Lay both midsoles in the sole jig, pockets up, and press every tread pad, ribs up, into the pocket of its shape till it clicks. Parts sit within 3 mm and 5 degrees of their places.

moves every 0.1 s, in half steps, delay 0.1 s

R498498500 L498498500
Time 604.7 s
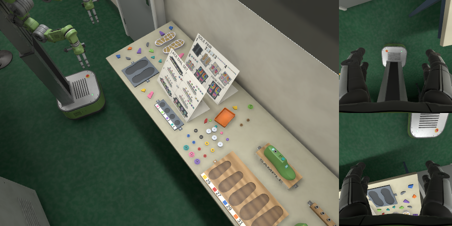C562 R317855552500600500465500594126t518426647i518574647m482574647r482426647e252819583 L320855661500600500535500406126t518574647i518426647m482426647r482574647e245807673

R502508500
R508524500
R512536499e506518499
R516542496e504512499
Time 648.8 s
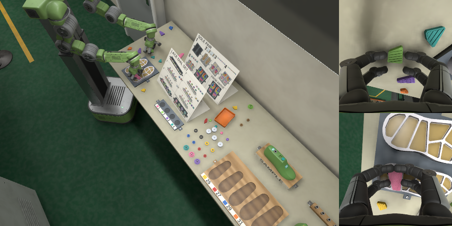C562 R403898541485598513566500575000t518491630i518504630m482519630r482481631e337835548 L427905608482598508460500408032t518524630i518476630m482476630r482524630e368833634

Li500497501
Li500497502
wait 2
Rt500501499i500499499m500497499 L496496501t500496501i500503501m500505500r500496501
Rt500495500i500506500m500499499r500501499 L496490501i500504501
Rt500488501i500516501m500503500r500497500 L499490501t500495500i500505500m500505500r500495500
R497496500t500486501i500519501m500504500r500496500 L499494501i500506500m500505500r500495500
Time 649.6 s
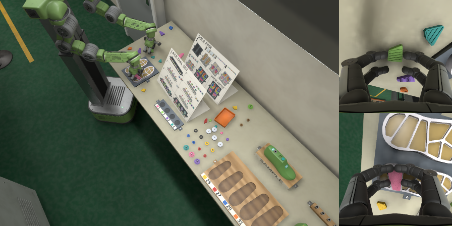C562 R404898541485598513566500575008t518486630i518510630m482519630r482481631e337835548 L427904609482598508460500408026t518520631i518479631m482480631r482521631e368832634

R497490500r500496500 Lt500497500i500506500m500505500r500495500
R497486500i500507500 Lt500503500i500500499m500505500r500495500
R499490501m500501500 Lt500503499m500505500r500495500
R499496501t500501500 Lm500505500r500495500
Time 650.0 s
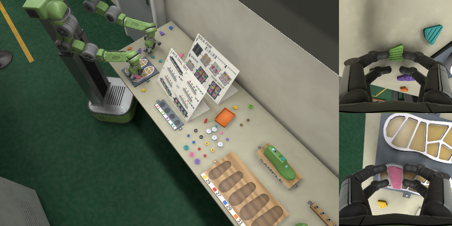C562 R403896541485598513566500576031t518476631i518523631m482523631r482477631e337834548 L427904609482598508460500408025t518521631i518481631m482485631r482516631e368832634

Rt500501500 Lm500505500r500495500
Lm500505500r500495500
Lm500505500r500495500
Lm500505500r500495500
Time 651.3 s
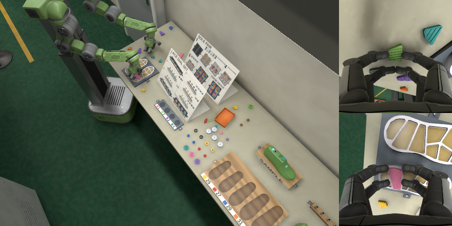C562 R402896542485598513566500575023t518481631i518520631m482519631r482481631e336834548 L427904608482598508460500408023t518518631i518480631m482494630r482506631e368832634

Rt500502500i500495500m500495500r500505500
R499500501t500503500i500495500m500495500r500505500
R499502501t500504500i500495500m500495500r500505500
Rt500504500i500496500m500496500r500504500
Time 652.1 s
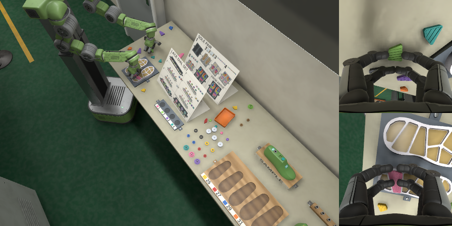C562 R402897542485598514566499575006t518488631i518510631m482510630r482490630e335835548 L427903609482598508460500408023t518518631i518480631m482494630r482506631e368832634

R493534501t500502499i500497499m500497500r500502500
R490538501m500499501
R490538501i500498499
Rt500501500m500499503
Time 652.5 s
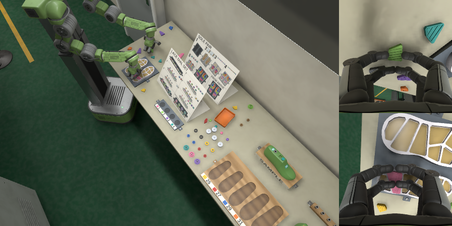C562 R402899543489599512566498575001t518490629i518507629m482507625r482492625e334836548 L426903609482598508460500408023t518518631i518480631m482494630r482506631e368832634

hold
hold
R492524500m500499504 L503492497
R492512500t500497501i500504501m500503505r500497505 L503480494
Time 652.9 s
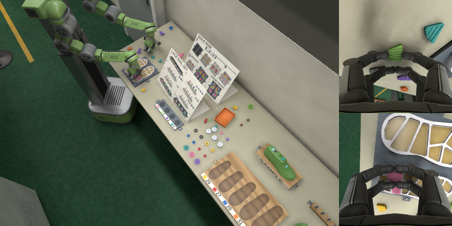C562 R402899543489599511566498575000t518490629i518506629m482508625r482492625e334836548 L426903609482598508460500408023t518518631i518480631m482494630r482506631e368832634

R492490500t500489502i500512502m500511506r500489506 L500462486500496500500
R492468500t500485502i500518502m500517505r500482505 L496448473500490500500
R496450490t500487502i500515501m500517503r500483503 L489446446500480500500
R500448475m500510500e509484497 L481452418500470500500e512476469
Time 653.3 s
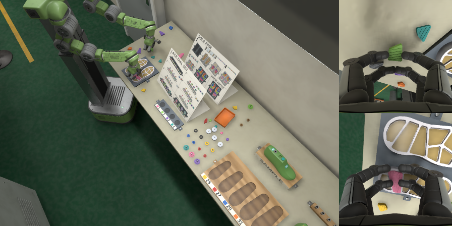C562 R402895542486598513566499575026t518478631i518520631m482519631r482480630e334833548 L427895604482598507465500406023t518518631i518480631m482494630r482506631e368828632

R503466446t500497500i500504500r500496500e524488485 L478470392500462500500
R506486421 L479488375500456500500
R493496401t500500499 L482498367500452500500
R470498395 L483498365497452500500
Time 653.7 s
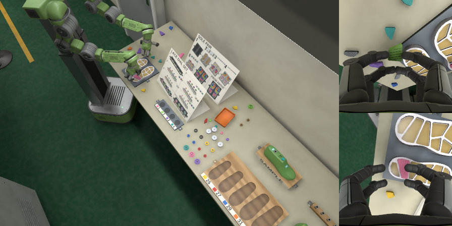C562 R402889532486598514566499575036t518473632i518525631m482526630r482474631e338831545 L423890584481598503489501401023t518518631i518480631m482494630r482506631e371827625

R447500409 L482500370497452500500
R437498433 L479500378497454500500
R448498458 L481506395499462499500
R468498478 L487512418497470497500
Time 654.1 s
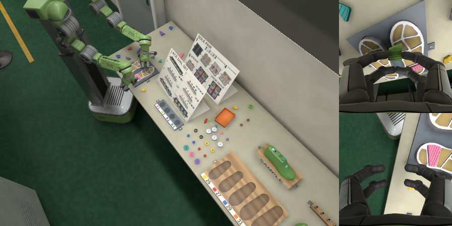C562 R392889511486598514566498575036t518473631i518526631m482526630r482474631e334832542 L419890552480598496527501404023t518518631i518480631m482494630r482506631e376827608

R487498493 L495518452496480499500
L499522479497490500500
R500500503499500501500 L500518494
L500512500499498499500
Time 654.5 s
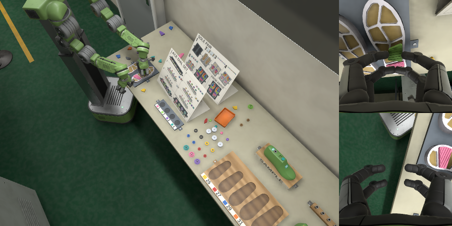C562 R390888509485598514566499575036t518473631i518526631m482526630r482474631e334832542 L417894542481598493539501408023t518518631i518480631m482494630r482506630e377827604

hold
R497498503
hold
hold
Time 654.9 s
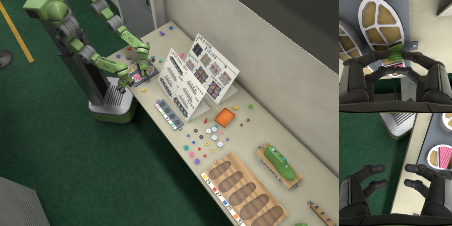C562 R389889509485598513566500575036t518473631i518526631m482526630r482474631e334832542 L418895542482598493539500408023t518518631i518480631m482494630r482506630e377827604

hold
hold
L499502504500502500500
L499506504
L497508503
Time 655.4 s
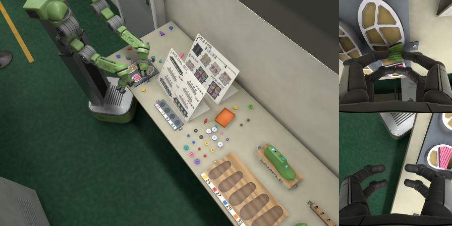C562 R390889509485598513566500575036t518473631i518526631m482526630r482474631e334832542 L418896542482598493539501408023t518518631i518480631m482494630r482506630e377827604

L497508503
hold
hold
hold
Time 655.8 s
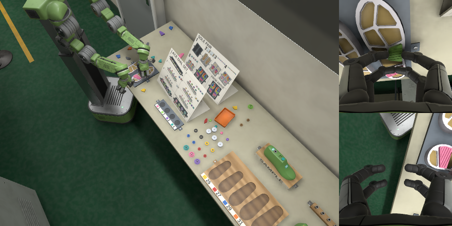C562 R390889509485598513566500575036t518473631i518526631m482526630r482474631e334832542 L418897543482598493539501408023t518518631i518480631m482494630r482506630e377828604

Lt500498499i500502499m500501499r500499499
L499500501497502500500t500500499i500501500m500501500r500499500
L499498501t500501500i500499500m500499500r500501500
L499496504500500500500t500502500i500498500m500498500r500502500
L497492503t500503500i500497500m500497500r500503500
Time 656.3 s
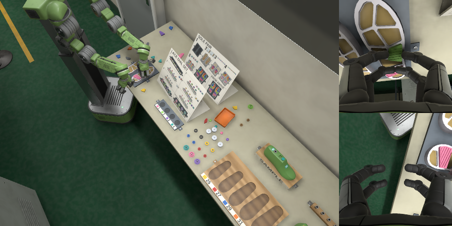C562 R390889509485598513566500575036t518473631i518526631m482526630r482474631e334832542 L418897542482598492538500407023t518519631i518479631m482493631r482507631e377828604

L497488503t500507500i500492500m500486500r500514500
L499490501m500485500r500515500
Lt500502500i500496500
Li500500499m500494500
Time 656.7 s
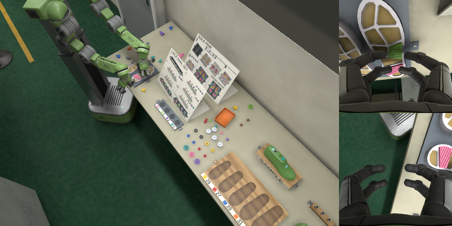C562 R390889509485598513566500575036t518473631i518526631m482526630r482474631e334832542 L418896542482598492538500408036t518525631i518473631m482482631r482518631e377827604

Li500503500
L497498503t500492500i500503500m500503500r500497500
L492498500i500505500m500505500r500495500
L486498497t500495500i500505500m500505500r500495500
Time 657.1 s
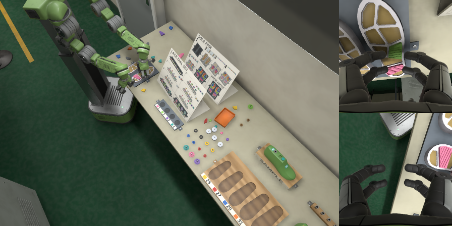C562 R390889509485598513566500575036t518473631i518526631m482526630r482474631e334832542 L417896542482598492538500408030t518520631i518475631m482478631r482522631e376828604

L487498498i500505500m500505500r500495500
L493500501t500499500i500505500m500505500r500495500
Lt500498500i500505500m500505500r500495500
Lt500497500i500505500m500505500r500495500
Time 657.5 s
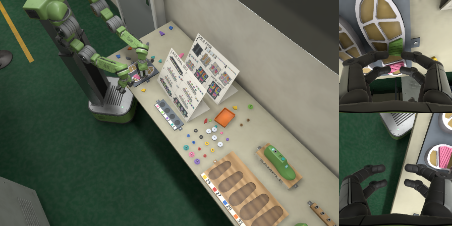C562 R389889509485598513566500575036t518473631i518526631m482526630r482474631e334832542 L416896542482598492538500408021t518517631i518480631m482484631r482516631e376828604

Lt500497500i500505500m500505500r500495500
L500500503t500496500i500505500
L499506501t500496500i500505500
L497512503t500499500i500502500
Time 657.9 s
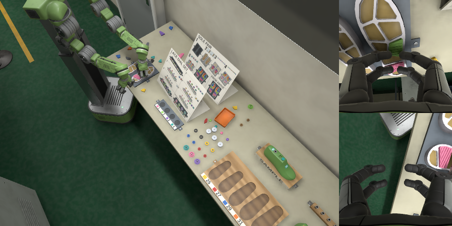C562 R390889509485598513566500575036t518473631i518526631m482526630r482474631e334832542 L416896542482598492538500408012t518514631i518486631m482489631r482511631e376828604

L496520504t500499498i500504498m500504498r500496498
L496530507t500499499
L494536508r500496498
L493540510m500502499
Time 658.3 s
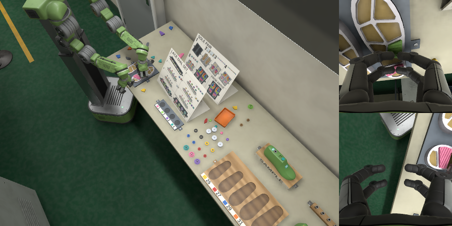C562 R389888509485598513566500575036t518473631i518526631m482526630r482474631e334832542 L416898541483598492538499408003t518510627i518491627m482493629r482507629e376829604

L493538510
hold
hold
L494528511t500503504i500499504m500499500r500501500
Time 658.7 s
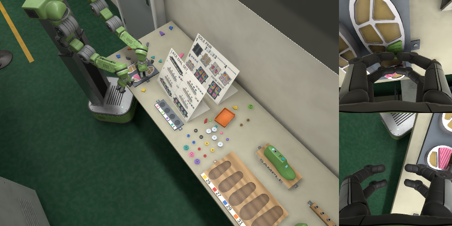C562 R389888509485598513566500575036t518473631i518526631m482526630r482474631e334832542 L416899541485598492538498408003t518509626i518490625m482493629r482507629e375829604

L494518511t500509505i500493505m500492501r500509501
L493496510t500515506i500485505m500484501r500517501
L494474511t500516505i500482505m500482501r500518501
L500458514t500516505i500483504
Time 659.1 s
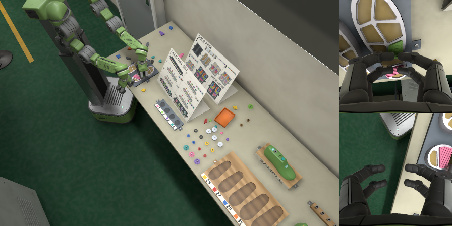C562 R390889508485598514566500575036t518473631i518526631m482526630r482474631e334832542 L415898542483598493538500408019t518518629i518483629m482483630r482518630e375829605

L504454524499498501500t500507501i500493501
L509468547499496501500t500501499i500498500
L519484571500494500500
L530494594501492501500i500501500
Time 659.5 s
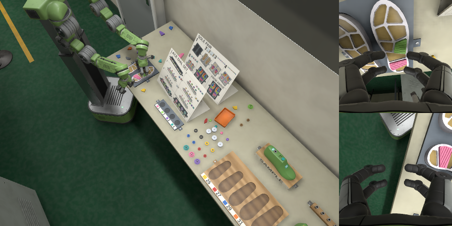C562 R390889509485598514566500575036t518473631i518526631m482526630r482474631e334832542 L417890547482598491540499408040t518528631i518472631m482473631r482527631e374829609

L536500605501490501500
L538504611501490501500
L534506606500492500500
L527514588500494500500
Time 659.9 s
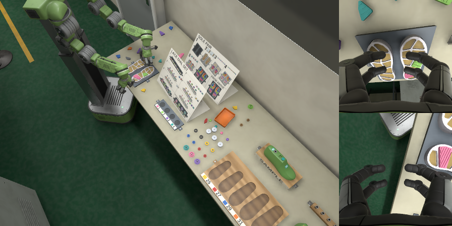C562 R390889509485598514566500575036t518473631i518526631m482526630r482474631e334832542 L424890569482598490546499411038t518527630i518473630m482473631r482527631e373832621

L521522567503494500500
Re501502499 L512524541e501500516
L505524520e501502507
L501520507e500504503
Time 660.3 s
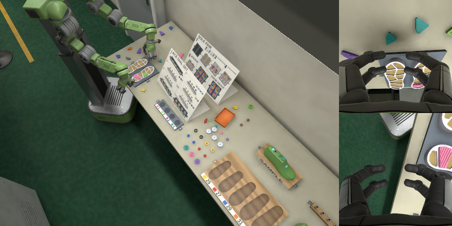C562 R389888509485598513566500575036t518473631i518526631m482526630r482474631e334832542 L429894583483598490550500413038t518527630i518473630m482473631r482527631e373834628

L499512501e500504500
L499504501
hold
hold
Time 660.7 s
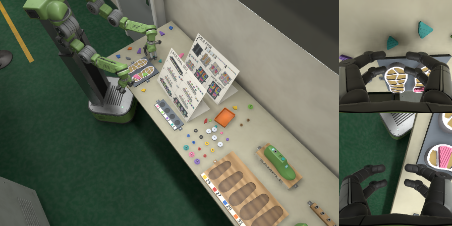C562 R390889509485598513566500575036t518473631i518526631m482526630r482474631e334832542 L430897584483598490549500413038t518527630i518473630m482473631r482527631e373835628

L501506507499498499500t500497500i500503500m500503500r500497500
L504514513499496499500t500495500i500505500m500505500r500495500
L504520516500496500500i500505500m500505500r500495500
L504522513500496500500t500497500i500505500m500505500r500495500
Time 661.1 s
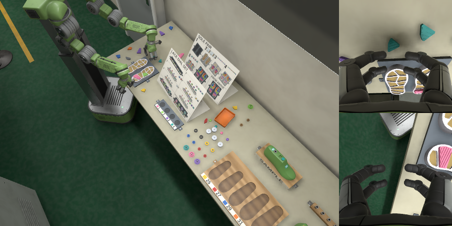C562 R390889509485598513566500575036t518473631i518526631m482526630r482474631e334832542 L430899585483598490551500414033t518524630i518476630m482475631r482525631e373836628

L501522507t500498500i500505500m500505500r500495500
L500516503t500498500i500505500m500505500r500495500
L497508503t500497500i500505500m500505500r500495500
Lt500497500i500505500m500505500r500495500
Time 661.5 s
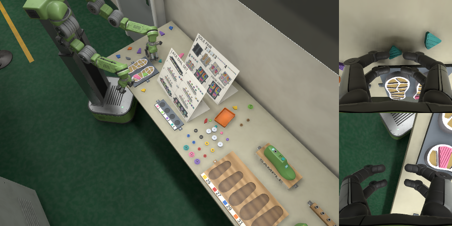C562 R390889509485598513566500575036t518473631i518526631m482526630r482474631e334832542 L431904587483598490552500415022t518521630i518482630m482482630r482518631e373837629

Lt500501500i500500501m500505500r500495500
Lm500505500r500495500
Li500500499m500505500r500495500
Lm500505500r500495500
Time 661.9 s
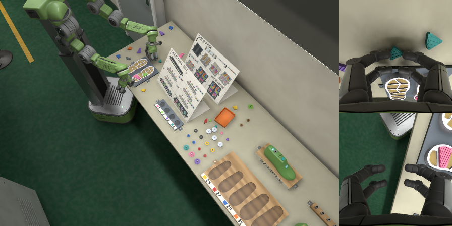C562 R389889509485598513566500575036t518473631i518526631m482526630r482474631e334832542 L431904587483598489552500415021t518521630i518483631m482487631r482513631e373837629

Lm500505500r500495500
Lm500505500r500495500
Lt500496500i500501500m500501500r500499500
Lt500494499i500505499m500503498r500497498
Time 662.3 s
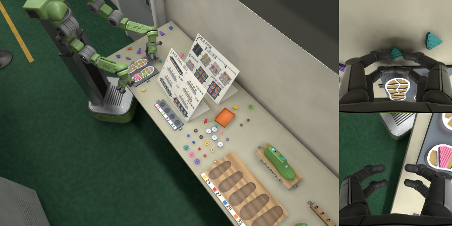C562 R390889509485598513566500575036t518473631i518526631m482526630r482474631e334832542 L431904587483598489552500415022t518521630i518483630m482493631r482507631e373837629

Lt500497500i500501500m500501499r500499499
Lt500496499i500504498m500504498r500496498
Li500505497m500504498r500496498
hold
R499498501500502500500 L499498501
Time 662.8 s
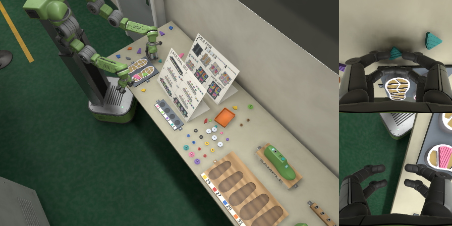C562 R390889509485598513566500575036t518473631i518526631m482526630r482474631e334832542 L431904587483598489552500415020t518519631i518483631m482494630r482506630e373837629

R503498503499508499500 L499490501
R506498506497518497500 L496478501
R514500511496538496500 L487462496500504500500
R524500513493556496500 L473448490500510500500
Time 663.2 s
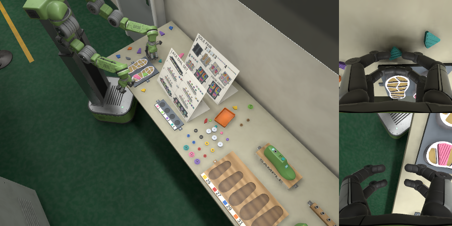C562 R391889509487598514571500571036t518473631i518526631m482526630r482474631e333832542 L431901587484598489552500415020t518519631i518483631m482494630r482506630e373837629

R534502506490572496500 L452448480500518500500
R540502500489582494500 L435458471500524500500
R538502493487584496500 L431480467500526503500
R535500490489584497500 L437502470500524503500
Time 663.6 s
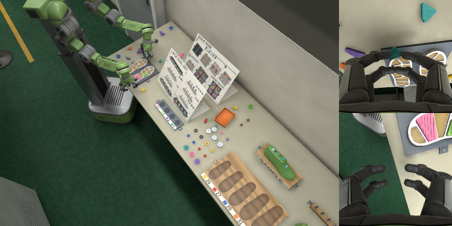C562 R398889510496599511596501527036t518473631i518526631m482526630r482474631e334832542 L422891582483598491541499409020t518519631i518483631m482494630r482506630e367835629

R533500493489586500500 L455516480501518501500
R527500499487588501500 L476520490500510500500
R525498503487586504500e516496502 L492518497
R524498507489586506500e524506499 L497512503e500500500
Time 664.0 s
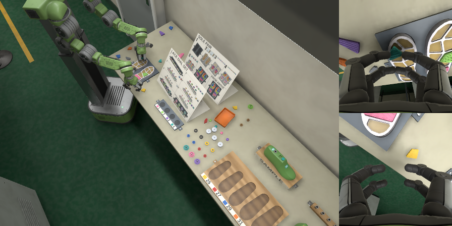C562 R406890508500600502590501457036t518473631i518526631m482526630r482474631e337830542 L412894577481598494529500404020t518519631i518483631m482494630r482506630e362836628

R521498507490586507500e530502496 L499504504499500501500
R516496504491586508500 Li500504498
R508496506493586510500 L499500501
R504496510494586511500
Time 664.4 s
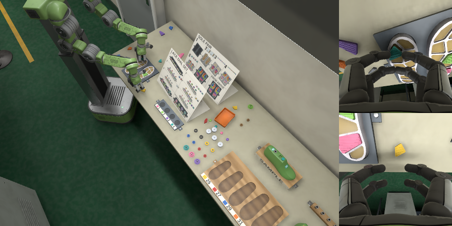C562 R410890509494600497553500415036t518473631i518526631m482526630r482474631e342829541 L412895577481598494529500404020t518519631i518483631m482494630r482506630e362836628

R506496514497586511500
R510500518500582511500
R515510519501572510500
R517520517500558508500e534498489
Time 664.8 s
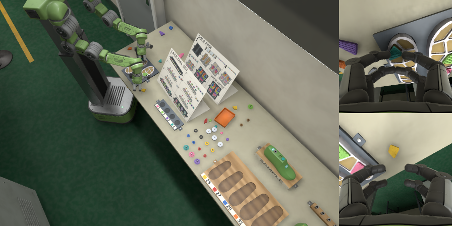C562 R411889512484599501493500400036t518473631i518526631m482526630r482474631e349822539 L412895577481598494529500404020t518519631i518483631m482494630r482506630e362836628

R511526511501536504500
R504528507501518501500
R500522503
R499514501499502499500
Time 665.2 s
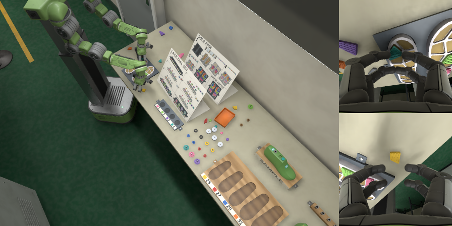C562 R414895514481598507464500407036t518473631i518526631m482526630r482474631e355823537 L412895577481598494529500404020t518519631i518483631m482494630r482506630e362836628

hold
hold
hold
R499512501500504500500t500501500i500499500r500501500
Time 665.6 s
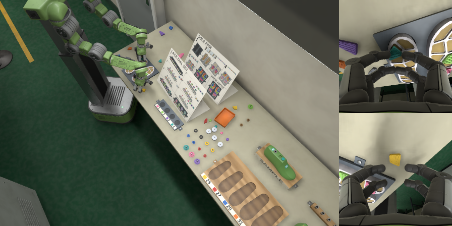C562 R414897514482598507463500407036t518473631i518526631m482526630r482474631e355824537 L412895577481598494529500404020t518519631i518483631m482494630r482506630e362836628

R497524503500506500500t500503499i500496499m500496499r500504499 L499500501501502499500
R497526503500506500500t500503500i500498500m500498500r500502500 L499504501
R499522501500504500500t500501499i500498499r500502499 L499508501500502500500
R497516503t500502499i500497499m500497499r500503499 L499508501
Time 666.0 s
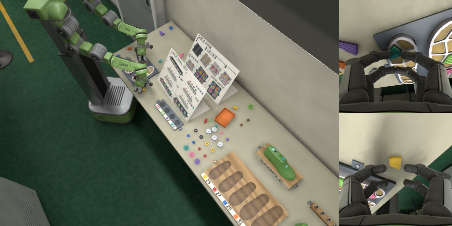C562 R414902514481598508459500409031t518476631i518523630m482524630r482476630e355826537 L412896577481598495528500404020t518519631i518483631m482494630r482506630e362837628

R497506503499502499500t500499500i500499500m500499500r500501500 L500506503
R499502501t500501500i500496499m500497499r500503499
Rt500500501i500501501m500500501r500499501 L499500501
hold
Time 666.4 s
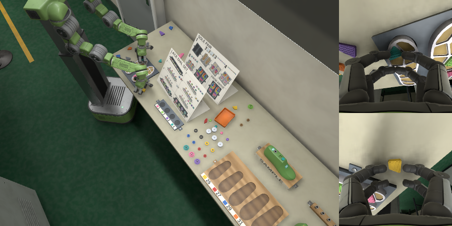C562 R414904514482598508458500409029t518476630i518521630m482523630r482478630e355826537 L412897577481598495527500404020t518519631i518483631m482494630r482506630e362837628

hold
Rt500503500i500497500m500498500r500502500 L499498501t500497498i500503499m500503499r500497499
R497498503t500506500i500495500m500495500r500505500 Lt500499500i500501500m500501500r500499500
Ri500495500 Lt500501500i500499500m500499500r500501500
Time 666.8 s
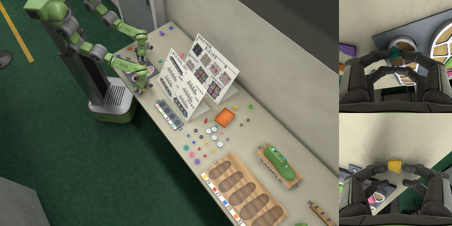C562 R414904514482598508458500409027t518478631i518521631m482522630r482478630e355826537 L412897577481598495527500404020t518519631i518482631m482494630r482506630e363837628

Rt500504500i500495500m500495500r500505500 L499496501t500502500m500499500r500501500
Ri500495500m500495500r500505500 L499492501t500503500i500498500m500498500r500502500
R499498501t500497500i500500499m500495500r500505500 L499488501t500505500i500493500m500488500r500512500
Ri500500499m500495500r500505500 Li500493500m500486500r500514500
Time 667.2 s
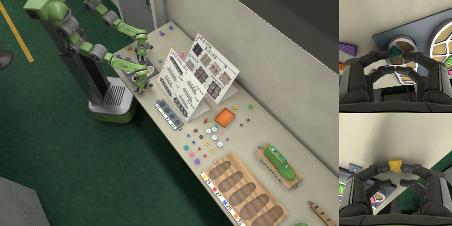C562 R414903514482598508458500409020t518482631i518517631m482516630r482484630e355826537 L412896577481598495527500404024t518521631i518481631m482492631r482508631e363837628

Rm500495500r500505500 L499496501t500501500i500496500r500512500
Rm500495500r500505500 Li500500499m500494500
Rm500495500r500505500 Li500502500
Rm500495500r500505500 L497498503t500499499i500502500
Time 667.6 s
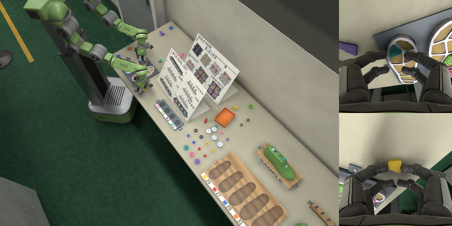C562 R414904514482598508458500409022t518479631i518517630m482510631r482490631e355826537 L412896577481598495527500404031t518523631i518476631m482479631r482522631e363836628

Rm500495500r500505500
Rt500505499i500497499m500498499r500502499
Rt500507498i500495498m500497497r500503497
Rt500506500i500497501m500497500r500503500
